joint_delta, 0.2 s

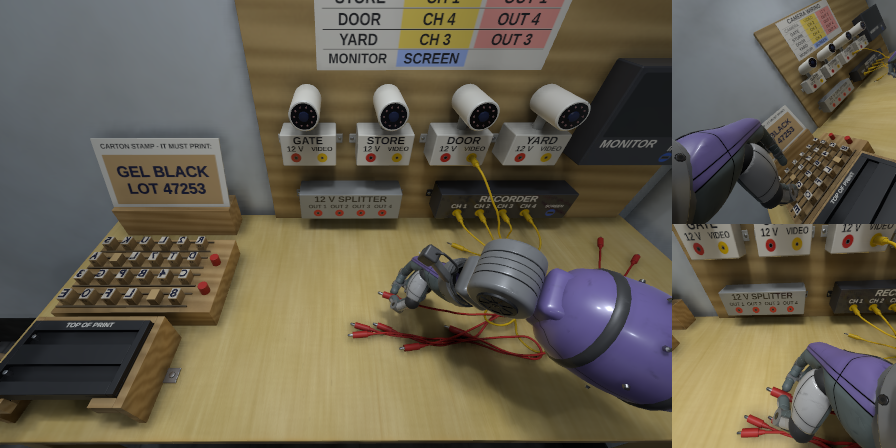R joints 61 52 -51 124 41 -67 88, 461 -101 71, -8 55 -83, 94 -24 -25, 1, tips 18 34 107, 19 56 108, 7 45 62, -10 43 55. L joints -25 57 67 113 107 -55 -37, 382 460 222, 35 -14 -93, -86 35 -38, 17, tips 15 -24 124, 16 -69 125, 6 -43 74, -10 -40 66. Torso joints 409. Base. Head 0 43. Camera 178 0 515, 74 0 -68, 0 -100 0

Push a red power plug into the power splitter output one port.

R580400505383576407563499t501510494i502490494m500499501r500499501 L500500499499501500499499t500500500i500500500m499500500r500500500
